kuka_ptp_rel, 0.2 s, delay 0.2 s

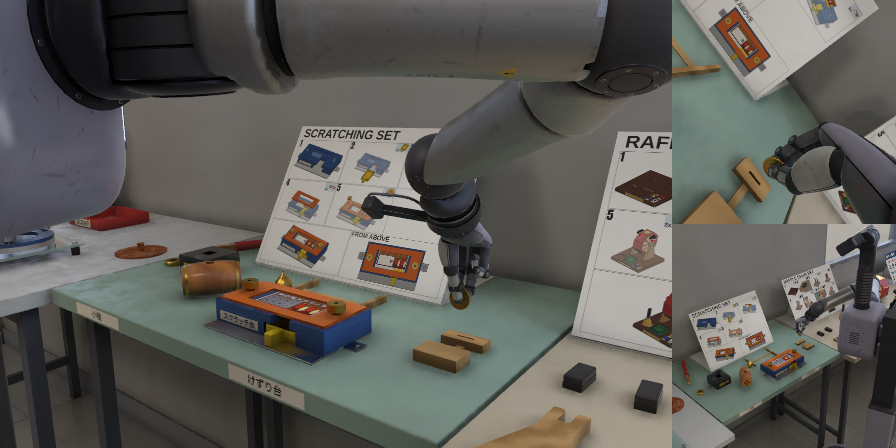R joints 95 85 59 123 -144 -52 76, 439 -298 70, 1 0 -100, 96 -26 1, 0, tips 13 36 103, 19 45 105, 5 44 106, -8 35 48. Torso joints 760. Base. Camera -290 -397 315, 92 34 -20, 34 -94 -2

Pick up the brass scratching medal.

PTP_REL {A1 0.30, A2 -1.72, A3 -0.98, A4 1.04, A5 3.28, A6 6.52, A7 -10.54}
GRIP(0.1)
